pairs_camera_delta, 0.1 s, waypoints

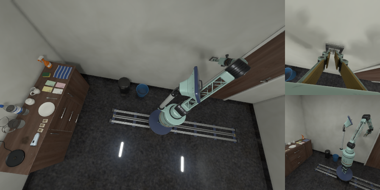R 1003 -481 1543, -2 -38 92, 99 12 7, 20. Base. Camera 1627, 10 -36 -93

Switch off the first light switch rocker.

position x=+1 y=-10 z=+5 rotation rx=+0.3 ry=+0.2 rz=+0.1 | base forward=+0 left=+0 turn_left=+0.0
